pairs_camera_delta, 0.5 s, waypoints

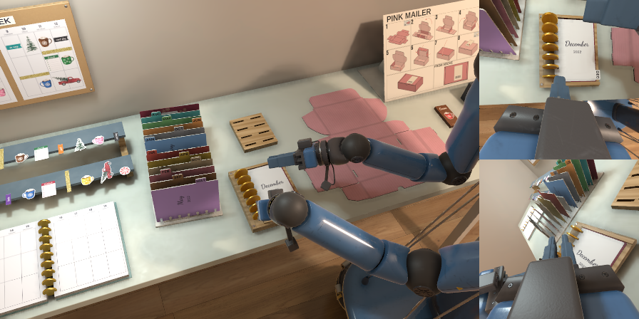R 93 7 1185, -94 16 30, 26 -23 94, 13. L 80 127 1127, -12 10 99, 99 -11 13, 0. Base. Camera 1035, 3 -64 -77

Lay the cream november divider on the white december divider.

R: position x=-71 y=-32 z=-9 rotation rx=+11.6 ry=-6.6 rz=-18.1 | L: position x=+1 y=+21 z=-18 rotation rx=-0.1 ry=+0.2 rz=+0.0 grip=+1 | base forward=+0 left=+0 turn_left=+0.0
